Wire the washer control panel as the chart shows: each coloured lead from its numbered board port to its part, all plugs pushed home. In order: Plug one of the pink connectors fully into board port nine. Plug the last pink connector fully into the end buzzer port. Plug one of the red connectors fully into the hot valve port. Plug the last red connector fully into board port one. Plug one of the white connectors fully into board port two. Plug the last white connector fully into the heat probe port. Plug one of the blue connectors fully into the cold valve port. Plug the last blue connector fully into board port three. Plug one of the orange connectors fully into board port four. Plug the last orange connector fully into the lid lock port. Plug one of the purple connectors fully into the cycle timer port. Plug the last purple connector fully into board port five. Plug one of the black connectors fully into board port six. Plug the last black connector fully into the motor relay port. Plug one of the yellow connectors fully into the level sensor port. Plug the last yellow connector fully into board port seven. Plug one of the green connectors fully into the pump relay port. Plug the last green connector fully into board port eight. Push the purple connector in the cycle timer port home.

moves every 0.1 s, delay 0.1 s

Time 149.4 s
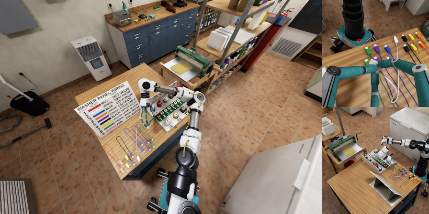C556 R478686335502576436401511511005t500498697i513504699m490504699e565649360 E429556

R542498551514479540500
R541498551518478539500
R541498551522477536500
R541500550524477534500
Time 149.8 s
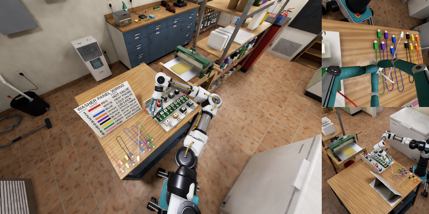C556 R489686352479580443407467488005t500498697i513504699m490504699e585644351 E429556

R540506549526478529500e535510474
R536515545525480525500
R527527534519485517500
R518537522512491509500
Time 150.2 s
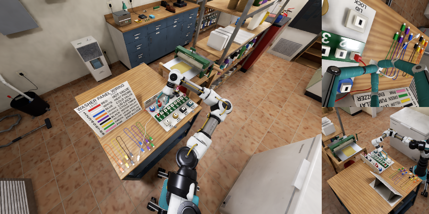C556 R500688369462582458429445456005t500498697i513504699m490504699e597645342 E429556

R511540512
R506536507503499501500
R504524503501500501500
hold
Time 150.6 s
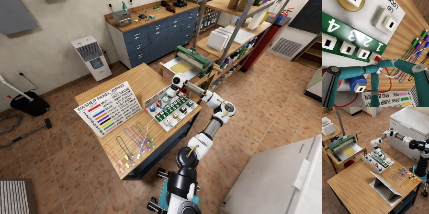C556 R504700376459583462438444445005t500498697i513504699m490504699e601647338 E429556

hold
hold
hold
R501503500498500501500
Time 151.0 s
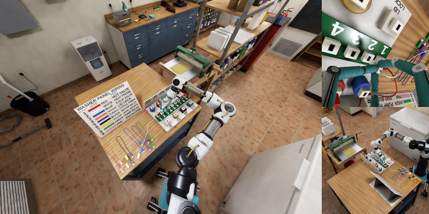C556 R505703377458583463438444445005t500498697i513504699m490504699e601647338 E429556

R502506502496500502500
R502508502
R501507500497501502500
R500505498
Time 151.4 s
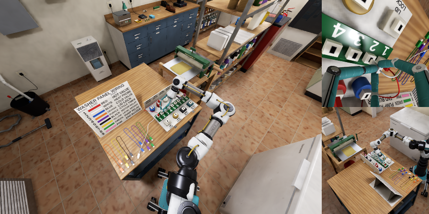C556 R505705377457581460439441447005t500498697i513504699m490504699e601648339 E429556

R500503497499500501500
R500503498499500501500
R500502499498500502500
R501502499
